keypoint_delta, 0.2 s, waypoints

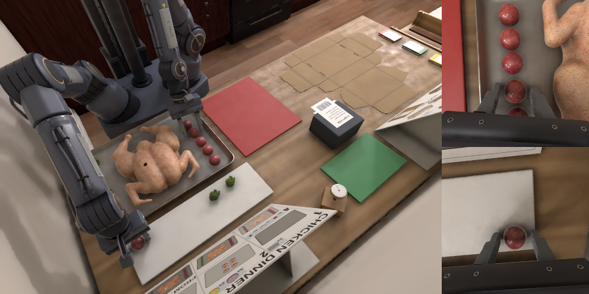R -279 717 195, 0 100 0, -83 0 -56, 52. L -148 720 580, 17 91 -39, -91 0 -41, 49. Base. Camera 742, -6 82 57, 100 7 0

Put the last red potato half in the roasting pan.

R500500501495500497504500503 L500500500 B500500500
